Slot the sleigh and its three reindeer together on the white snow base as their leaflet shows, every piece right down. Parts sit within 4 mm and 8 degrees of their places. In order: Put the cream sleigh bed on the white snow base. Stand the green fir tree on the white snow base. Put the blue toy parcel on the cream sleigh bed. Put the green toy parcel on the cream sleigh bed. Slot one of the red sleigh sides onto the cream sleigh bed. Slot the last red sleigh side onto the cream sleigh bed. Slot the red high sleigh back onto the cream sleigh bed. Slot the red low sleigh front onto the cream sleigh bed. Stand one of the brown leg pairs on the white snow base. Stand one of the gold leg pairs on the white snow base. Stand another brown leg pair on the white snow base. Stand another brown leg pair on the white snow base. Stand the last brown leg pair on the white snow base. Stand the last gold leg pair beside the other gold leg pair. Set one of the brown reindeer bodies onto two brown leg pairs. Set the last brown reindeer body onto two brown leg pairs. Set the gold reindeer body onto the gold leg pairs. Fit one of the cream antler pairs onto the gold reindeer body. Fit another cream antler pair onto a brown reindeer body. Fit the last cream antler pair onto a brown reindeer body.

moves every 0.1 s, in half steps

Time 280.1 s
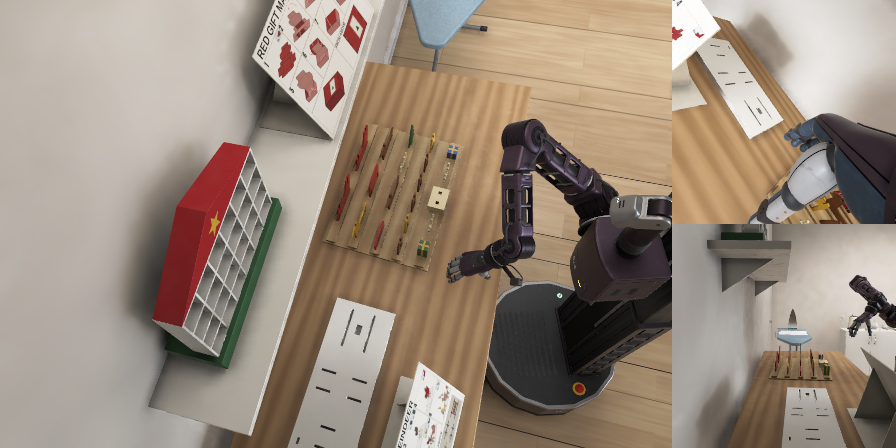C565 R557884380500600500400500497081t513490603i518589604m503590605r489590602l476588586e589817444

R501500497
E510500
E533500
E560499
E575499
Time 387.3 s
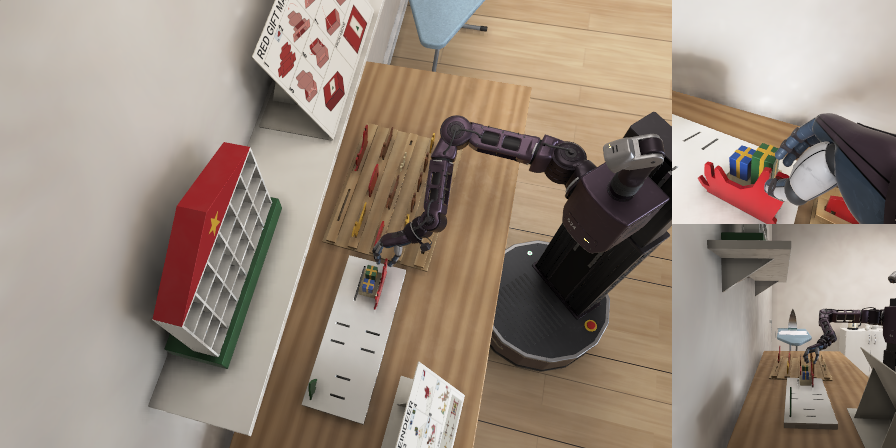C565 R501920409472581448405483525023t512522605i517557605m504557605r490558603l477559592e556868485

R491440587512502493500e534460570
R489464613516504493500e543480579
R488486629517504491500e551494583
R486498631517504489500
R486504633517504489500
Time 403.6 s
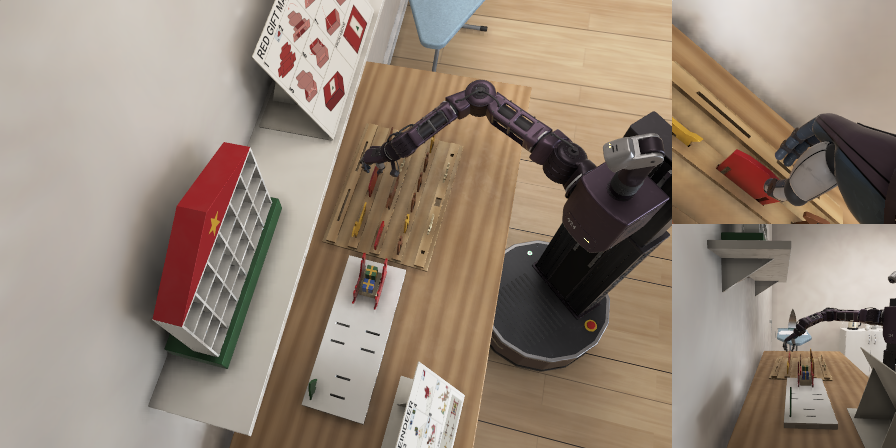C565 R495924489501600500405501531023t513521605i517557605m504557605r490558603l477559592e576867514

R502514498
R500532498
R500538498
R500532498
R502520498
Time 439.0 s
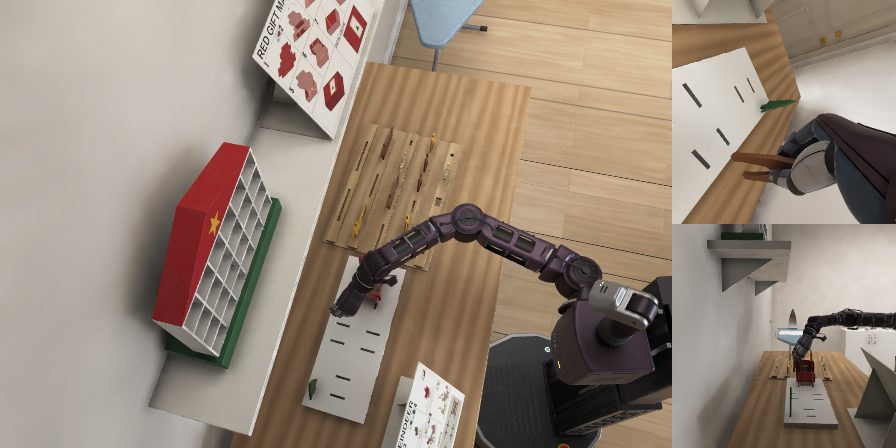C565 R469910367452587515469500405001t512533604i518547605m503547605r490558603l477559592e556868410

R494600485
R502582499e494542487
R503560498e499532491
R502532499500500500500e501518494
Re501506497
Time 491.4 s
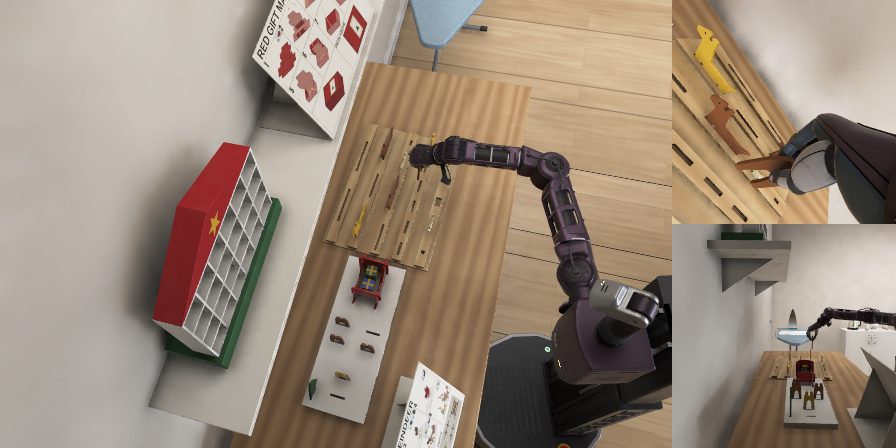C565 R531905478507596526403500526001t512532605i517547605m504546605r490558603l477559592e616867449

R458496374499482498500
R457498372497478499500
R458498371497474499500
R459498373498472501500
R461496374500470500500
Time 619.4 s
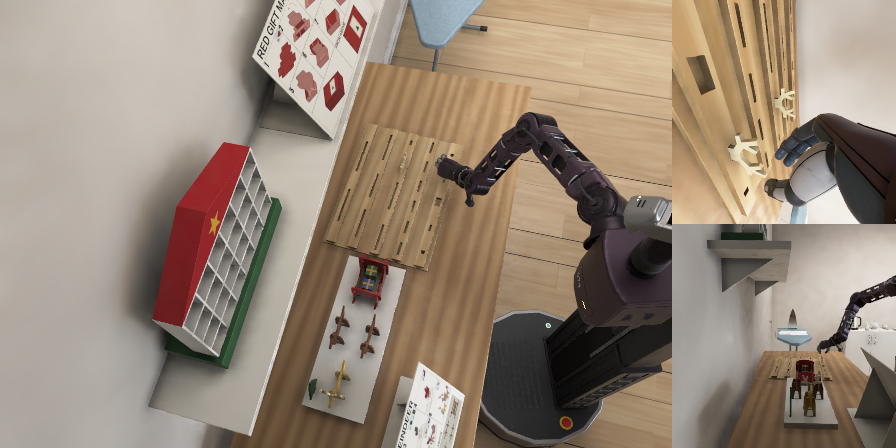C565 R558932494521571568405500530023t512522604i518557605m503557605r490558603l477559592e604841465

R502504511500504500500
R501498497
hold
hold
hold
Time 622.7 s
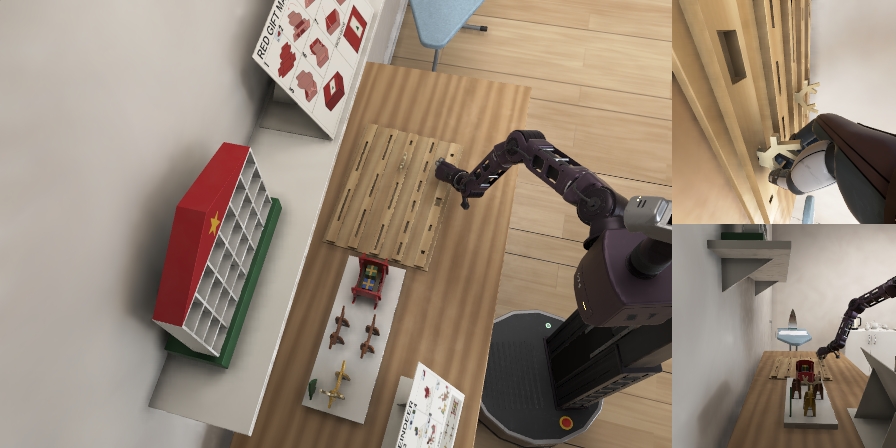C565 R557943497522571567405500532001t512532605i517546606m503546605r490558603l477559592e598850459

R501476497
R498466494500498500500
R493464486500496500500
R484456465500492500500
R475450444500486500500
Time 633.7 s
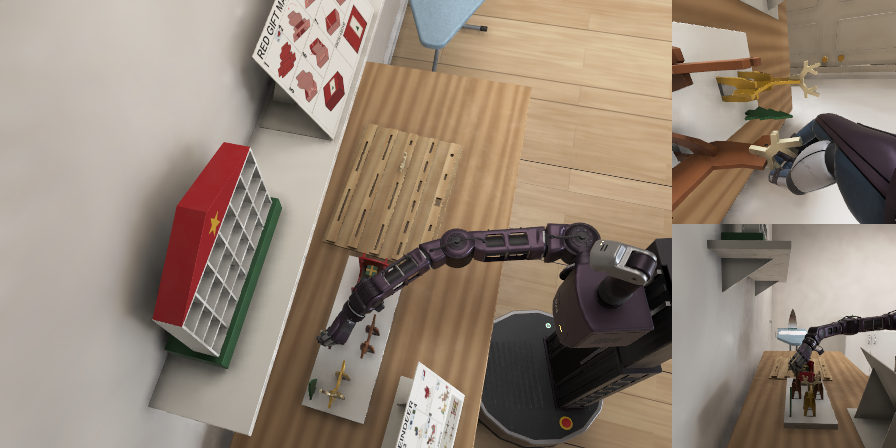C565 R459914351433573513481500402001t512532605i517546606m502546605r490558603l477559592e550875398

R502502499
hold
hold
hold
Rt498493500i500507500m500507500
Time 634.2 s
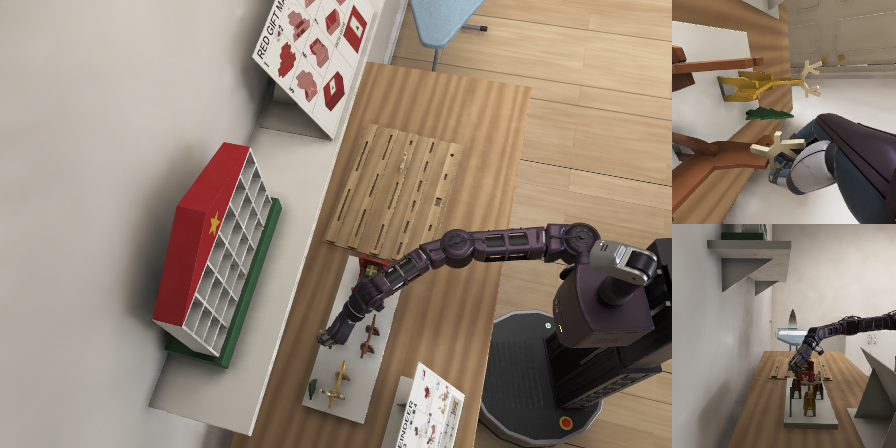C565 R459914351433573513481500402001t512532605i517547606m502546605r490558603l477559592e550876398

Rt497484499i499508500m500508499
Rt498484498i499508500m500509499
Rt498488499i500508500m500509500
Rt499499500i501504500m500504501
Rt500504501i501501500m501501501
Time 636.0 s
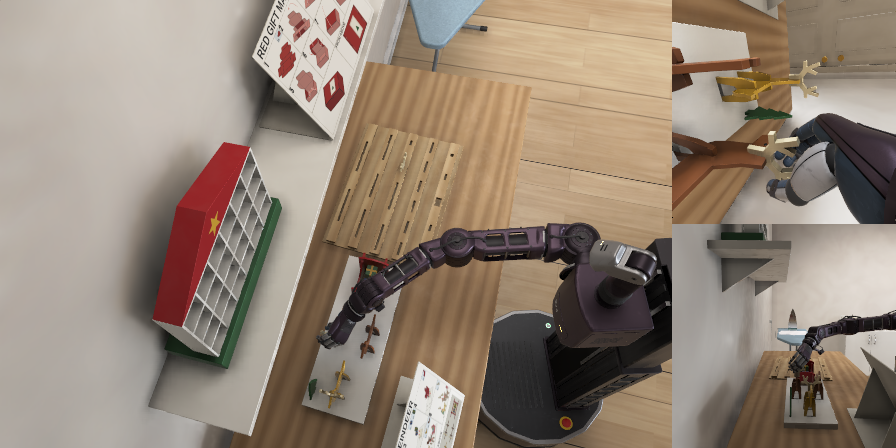C565 R459912351433573513481500402022t511522604i518557606m503557605r490558603l477559592e550875398

R504448499
R506438508499502498500
R518446541499514496500
R532464577498526494500e514448594
R542488604496532491500
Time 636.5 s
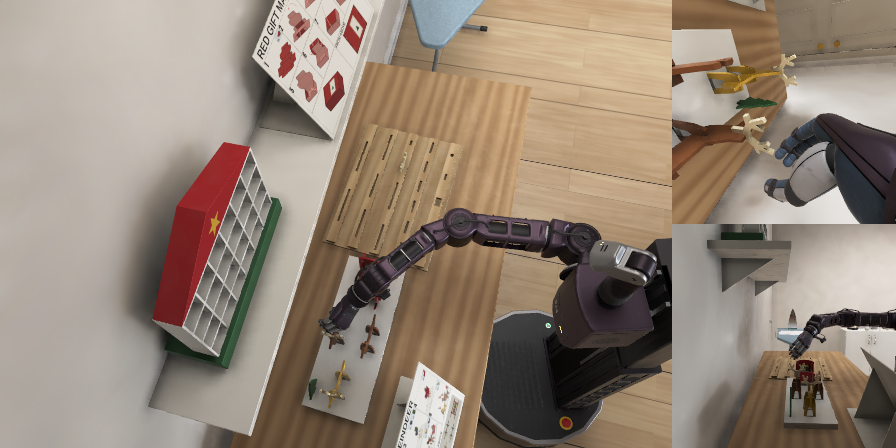C565 R463901362437575520469500405023t512521604i518557606m503557605r490558603l477559592e551866409

R547504615495536489500
R547516615495536489500
R547520615496536491500
R547522615496536491500
R547522615495536489500
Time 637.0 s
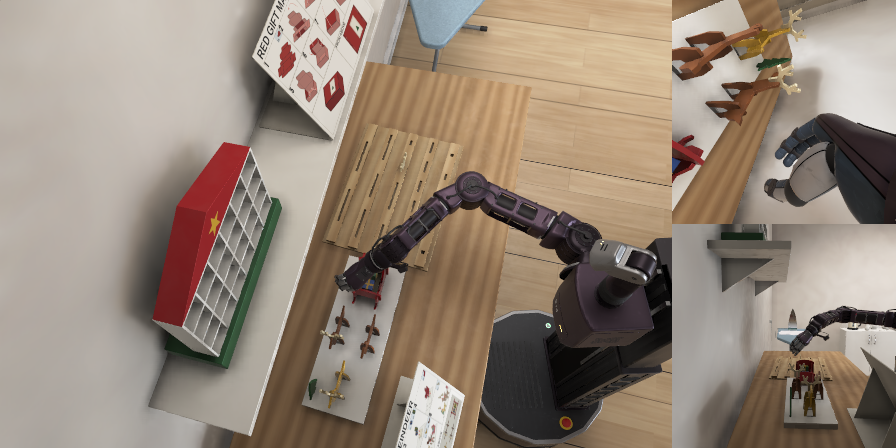C565 R476906392452581534441500419023t512521604i518557606m503557605r490558603l477559592e561863434

R546522616493538490500e550502572
R546520616493538490500e550500565
R545520614493536493500e553504561
R546520616493536493500
R546522616493536493500
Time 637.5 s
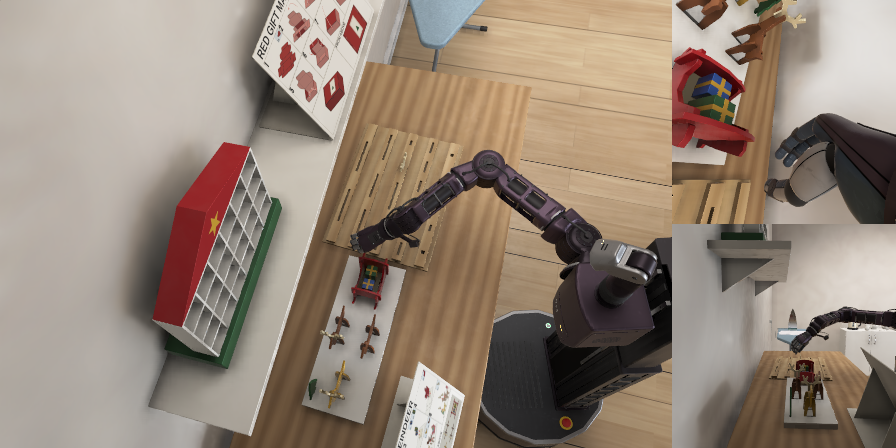C565 R487911423470586541418500442023t512521604i518557606m503557605r490558603l477559592e574864451

R545520614491536494500
R547520618491538494500
R546520616491536494500
R546520616492536496500
R547522618491538497500
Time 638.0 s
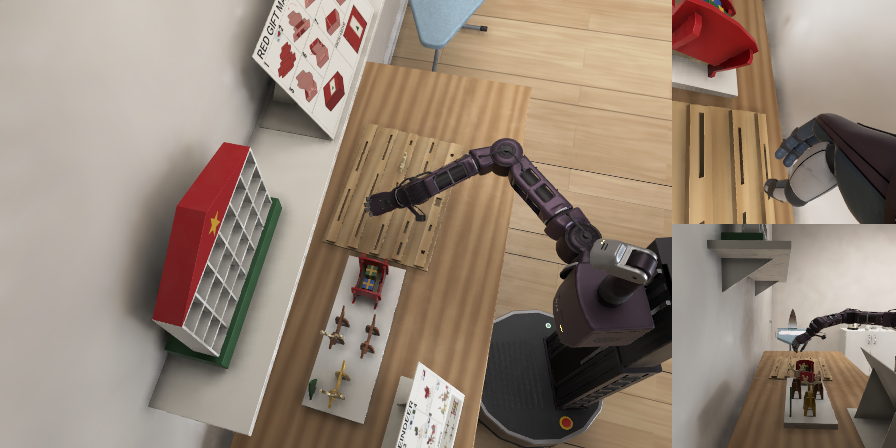C565 R499917453488591540404500471023t512521604i518557606m503557605r490558603l477559592e588867462

R547522618491538497500
R547520618492536498500
R544520617490536499500e538502518
R544520617490536499500e529502515
R546520616490536499500e527502511
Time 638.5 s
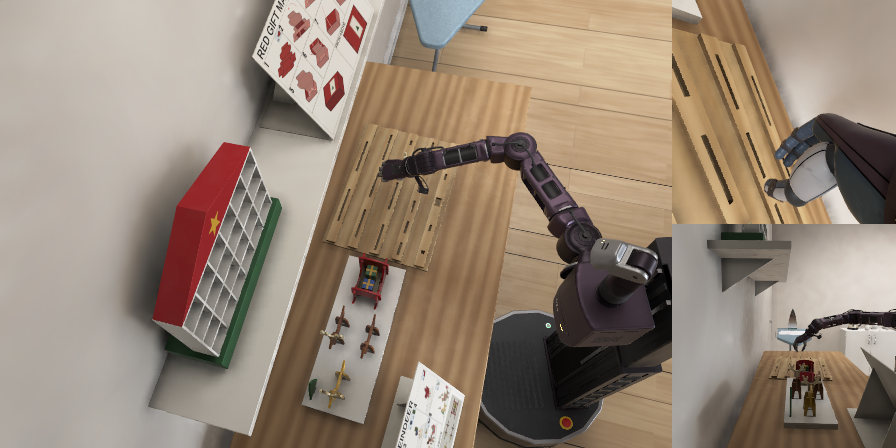C565 R511923483501594533400500503023t512521604i518557606m503557605r490558603l477559592e599869467

R546522616491536501500e519506507
R543524608492534503500
R539528599494532502500
R531528576496524501500
R520526552497516502500
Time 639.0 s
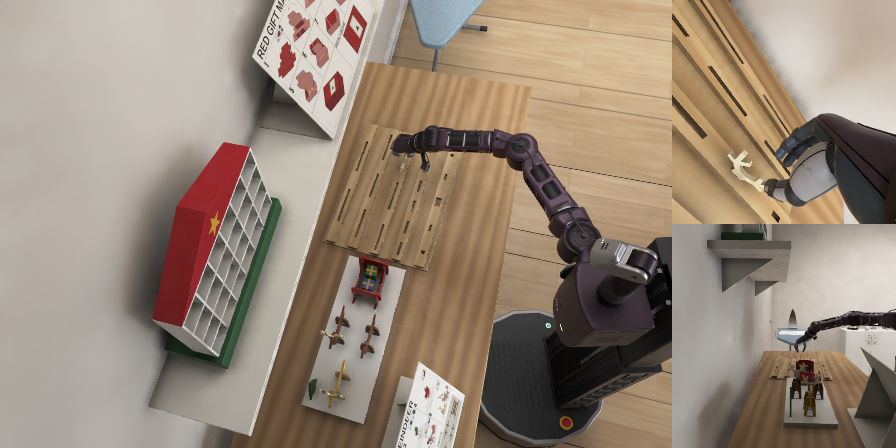C565 R521930508508596525404500529023t512521604i518557606m503557605r490558603l477559592e601871468

R511516524498508501500
R504506507
hold
hold
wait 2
R499498496
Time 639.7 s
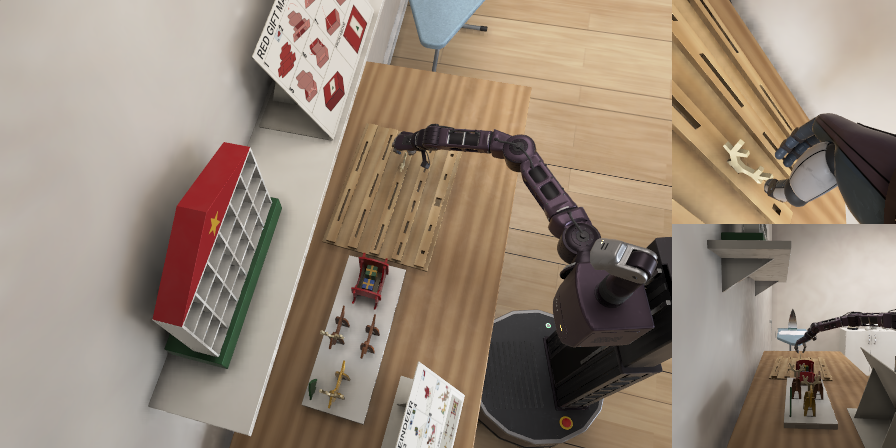C565 R522932510508597525405500531023t512521604i518557606m503557605r490558603l477559592e600872467

hold
hold
hold
R501522497
R501546497
R501556497
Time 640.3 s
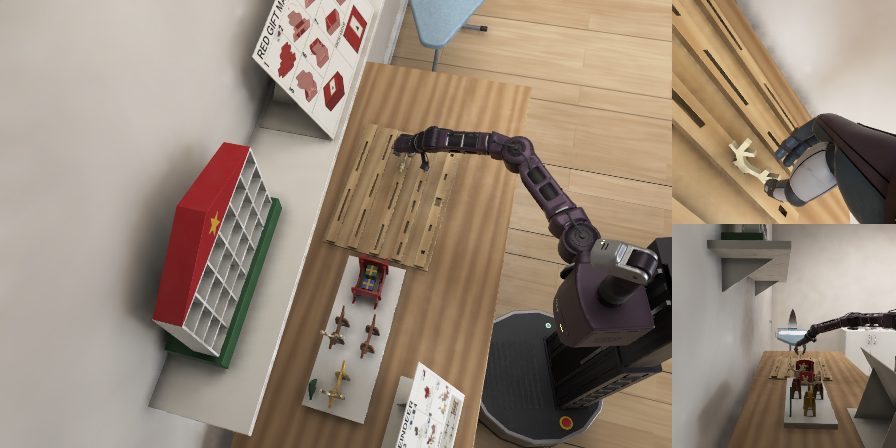C565 R522936510508597524405500531023t512521604i518557606m503557605r490558603l477559592e599874467

R502548496
R502528496
hold
hold
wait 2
Rt501507500i500495500m500494500
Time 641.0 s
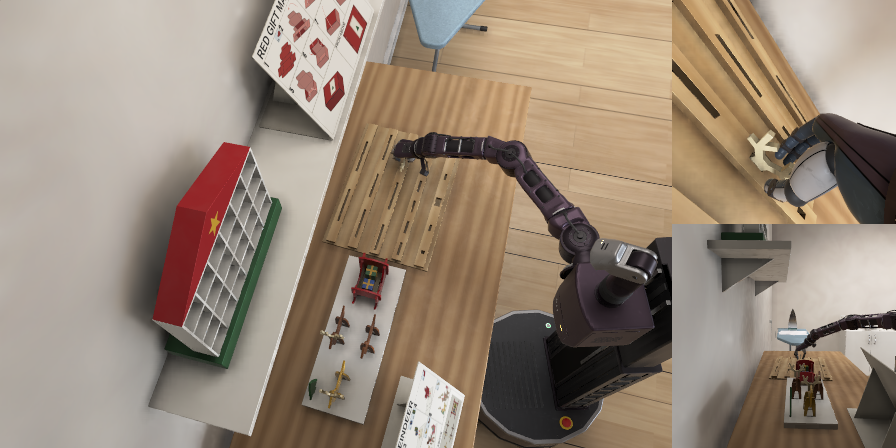C565 R522943510508597525405500531023t512521604i518557606m503557605r490558603l477559592e597876466

Rt501511500i500492500m500491500
Rt501510500i500492500m500490500
Ri500492500
hold
Rt500503500m500497499
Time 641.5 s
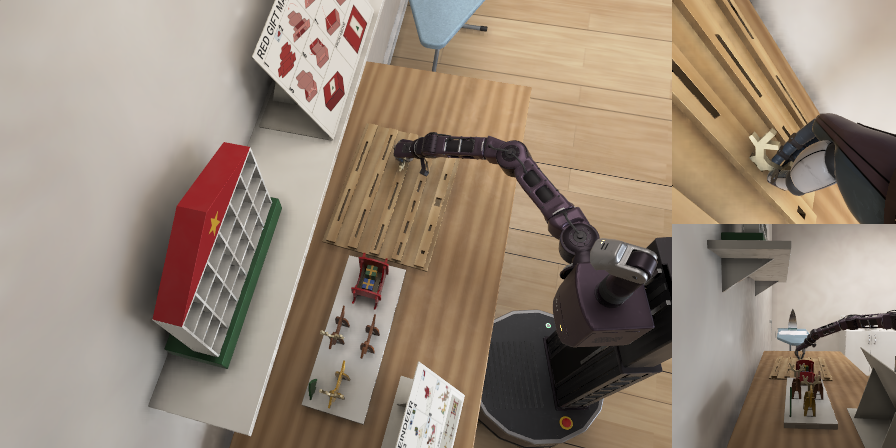C565 R522943510508597525405500531004t513531605i518547606m503547606r490558603l477559592e597876466

Rt499505499i500497499m500496498
Rt499508498m500496497
Rt499509497i500499499m500496497
Rt499511496i500500499m500496497
Rt499512495
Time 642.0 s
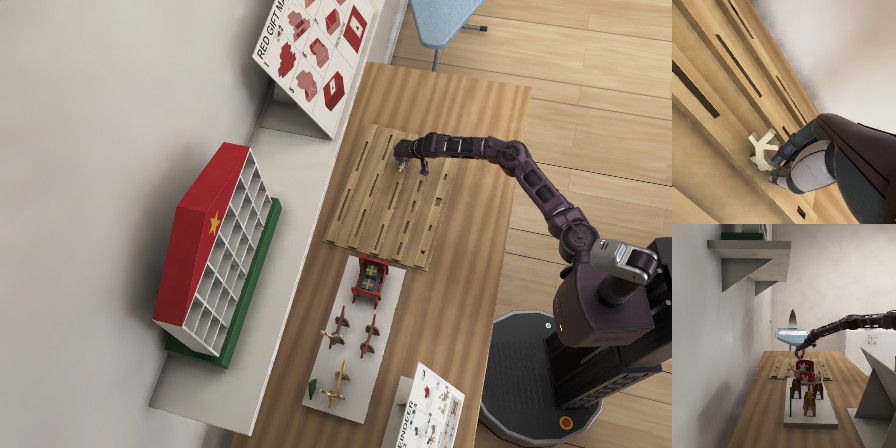C565 R522943510508597525405500531002t513532605i518548606m503547605r490558603l477559592e597876466

hold
hold
R501488497
R501474497
R501460494
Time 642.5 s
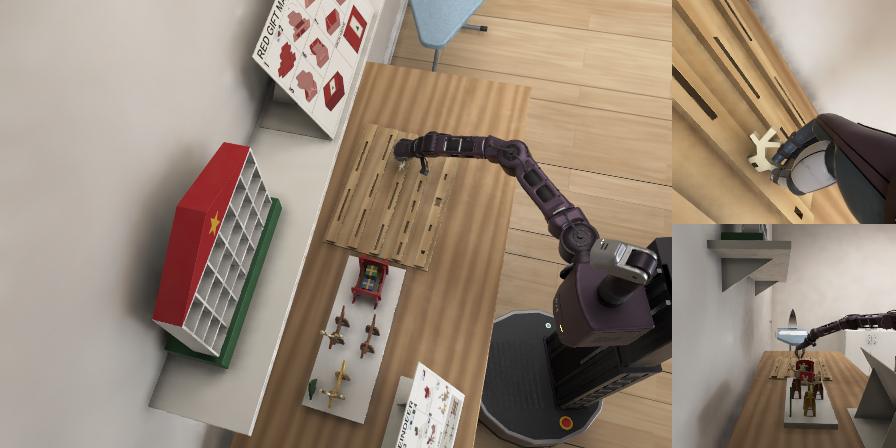C565 R522941510508597525405500531002t512534604i518549606m503548605r490558603l477559592e597876466

R498452487500496500500
R493444461500490500500
R486438432500482500500
R479440403500474500500
R476450384500468500500
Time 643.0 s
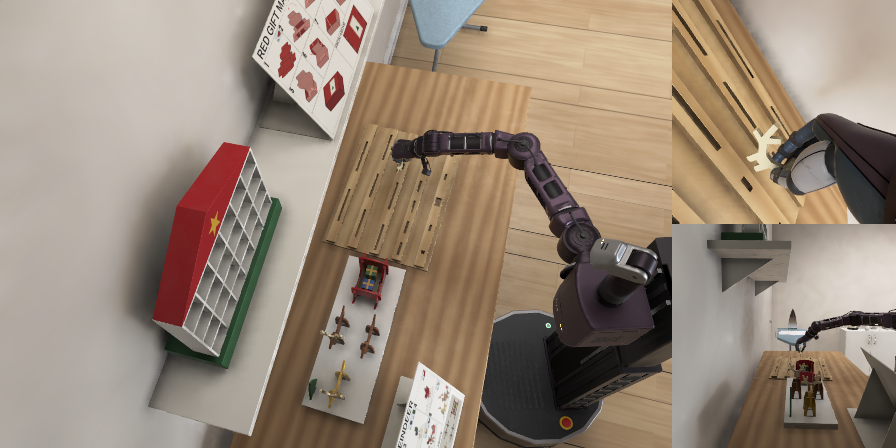C565 R519927498505597526402500520002t512534604i518550606m502548605r490558603l477559592e603871469

R473460372500466500500
R469466367499464498500
R470472368499464498500
R470472368499464498500
R469472367500464500500
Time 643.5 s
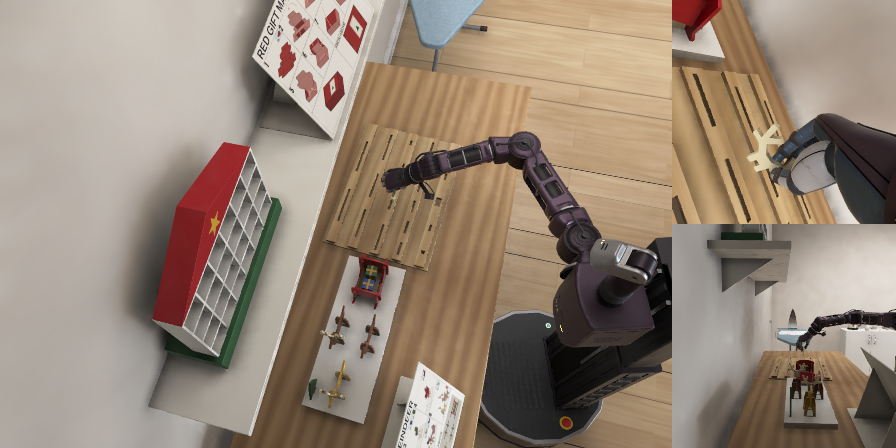C565 R511919466497596526401500489002t512534604i518550606m502548605r490558603l477559592e601869468

R469472367500464500500
R470472368499464498500
R472472370497464499500
R472472370498464501500
R473472372500464500500
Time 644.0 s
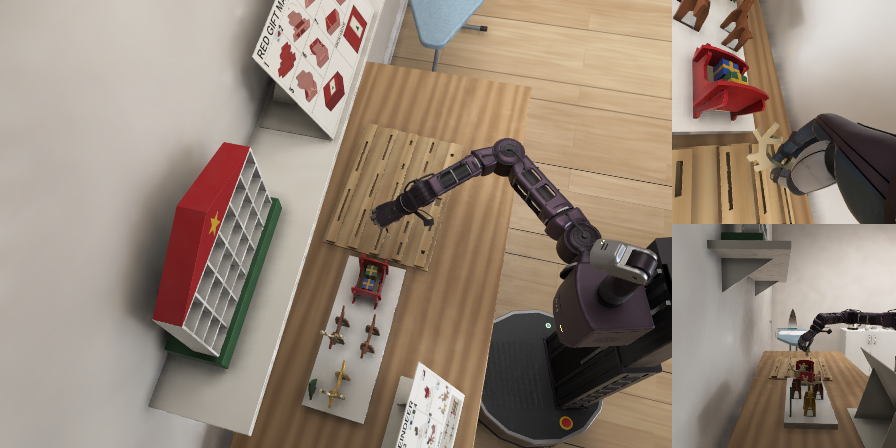C565 R503912432489596524409500459002t512534604i518550606m502548605r490558603l477559592e588868462

R472472370500464500500
R470470368500464500500
R470470368498464501500
R470470368498464501500
R470470371500464500500
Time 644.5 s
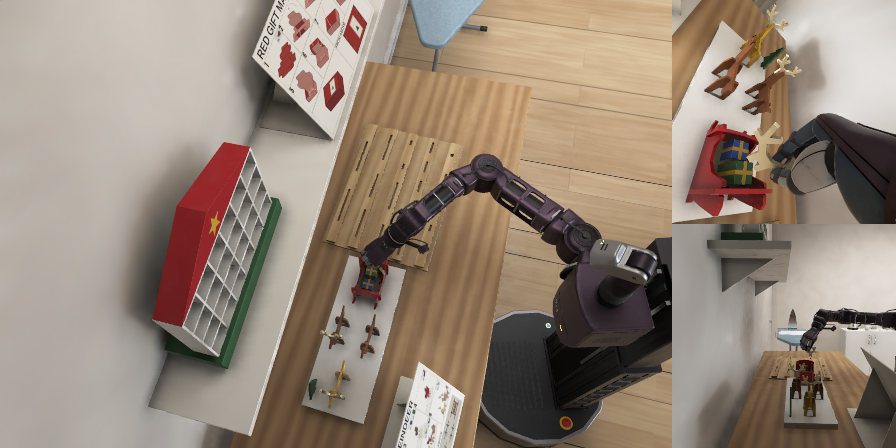C565 R495905399482597519427500432002t512534604i518550606m502548605r490558603l477559592e571867448

R472470370500464500500e443442421
R472470370500464500500e448442414
R472468375499466503500e448470407
R472476370498464501500e452498398
R471484373498464501500
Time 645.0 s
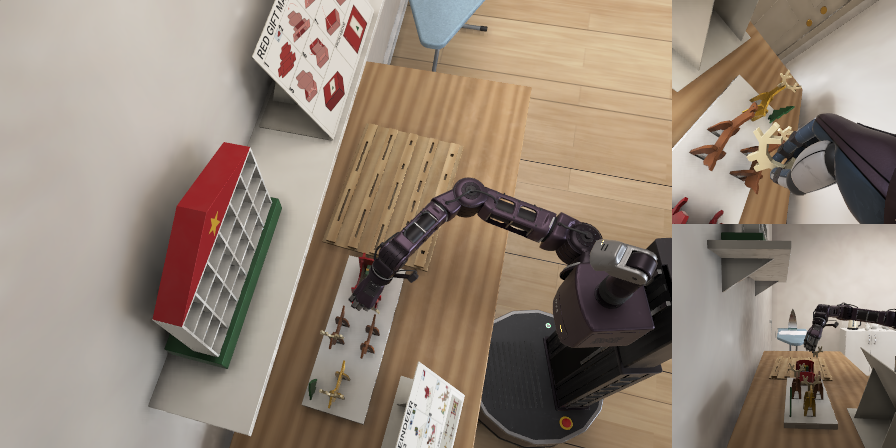C565 R486898366478597513452501412002t512534604i518550606m502548605r490558603l477559592e556859424

R473498379500466500500
R479516392501472502500
R486536428499482503500
R494544466499490503500
R499530491
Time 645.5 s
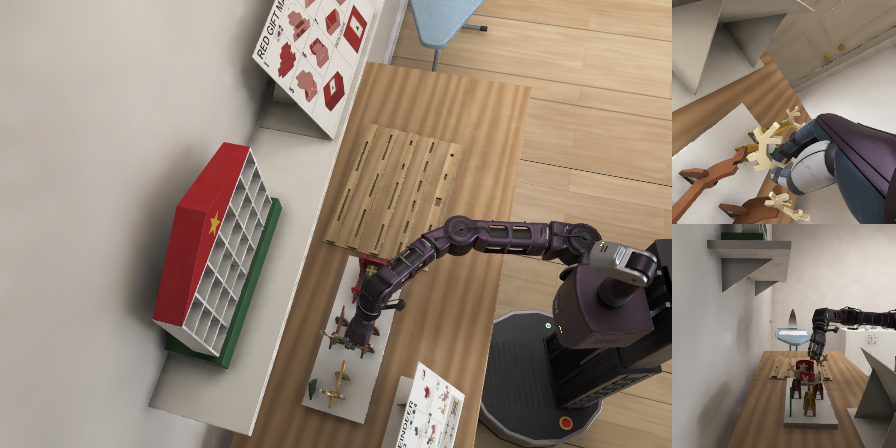C565 R481903344475597508472500404002t512534604i518550606m502547605r490558603l477559592e550864402

hold
hold
hold
hold
hold
R503500501
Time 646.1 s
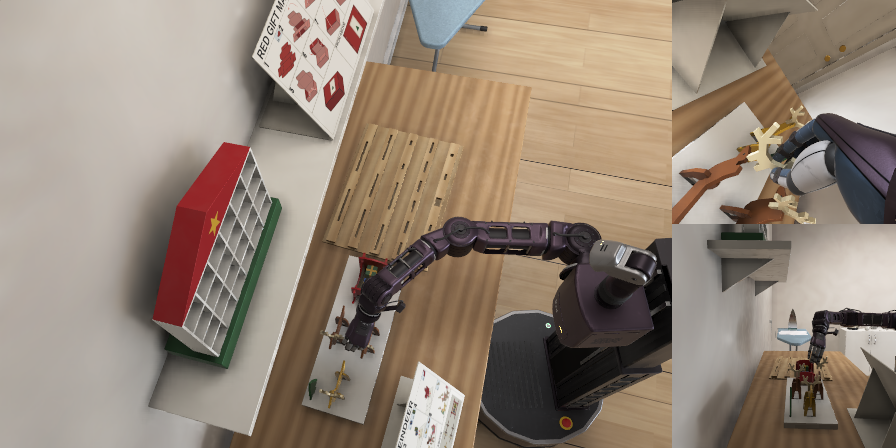C565 R481904344475597507472500404002t512534604i518550606m502548605r490558603l477559592e550865402

hold
R503498501
hold
hold
hold
R504508502489482498500
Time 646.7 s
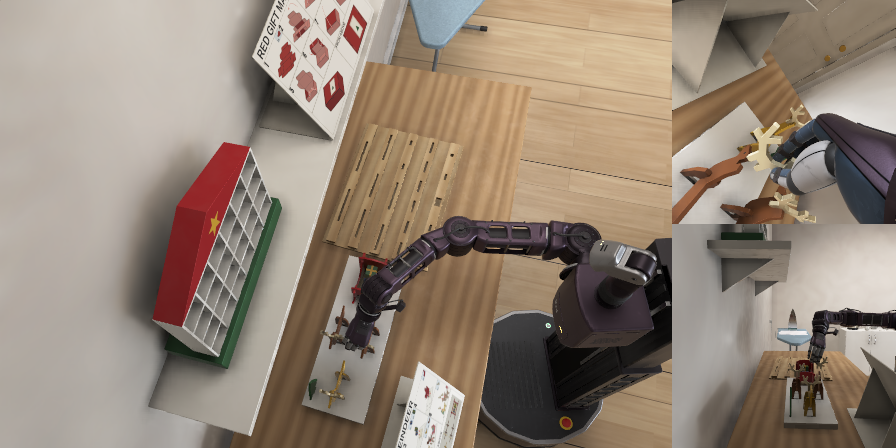C565 R481904344475597507472500404002t512534604i518550606m502548605r490558603l477559592e550865402

R503518505477468498500
R502526506480474499500
R501526502
R502516496
R504506495
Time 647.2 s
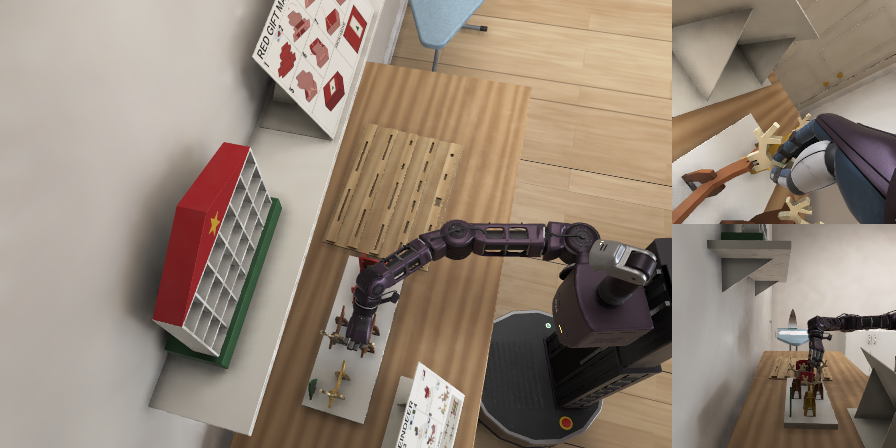C565 R481910345476597493487489401002t512534604i518550606m502547605r490558603l477559592e550873403

hold
hold
hold
hold
hold
R503500498498498501500
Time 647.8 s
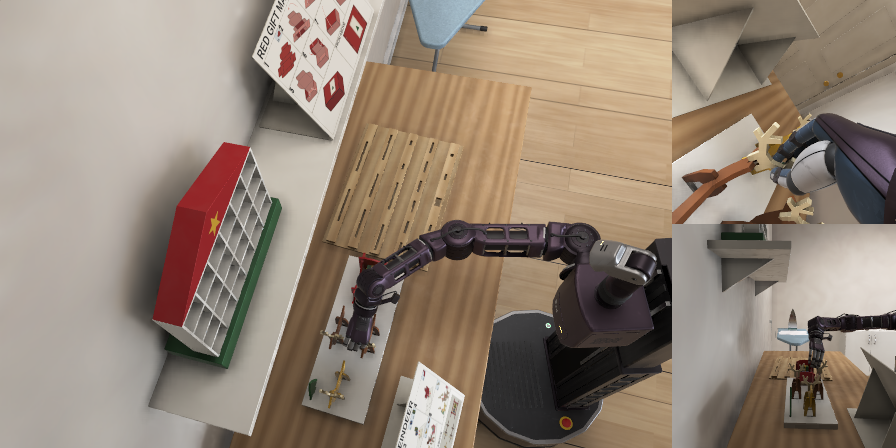C565 R481910345476597493487489401002t512534604i518550606m503547605r490558603l477559592e550873403

R503502498
hold
R503502498
R503506498
R502508499
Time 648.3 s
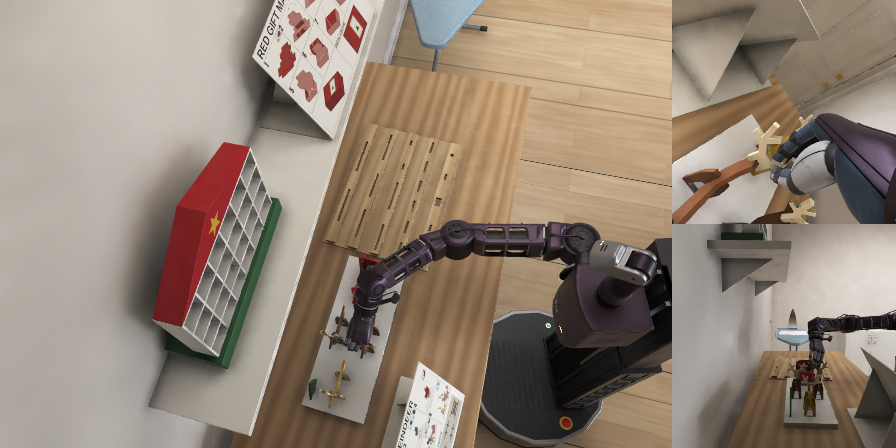C565 R482911345476597492488489401002t512534604i518550606m503547605r490558603l477559592e550874403

R502508499
R502506496
R503506498
R503508498
R502508499
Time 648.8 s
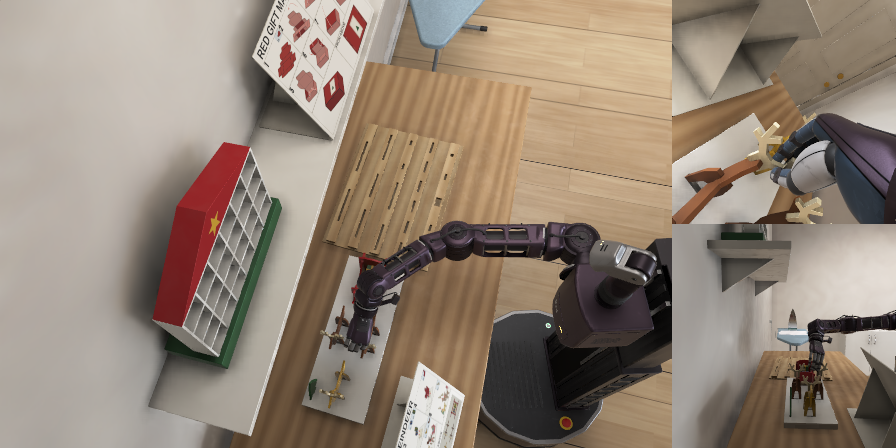C565 R482913345476597492488489401002t512534604i518550606m503547605r490558603l477559592e550875403

R502506499
hold
hold
hold
Rt497489500i500509500m500509500
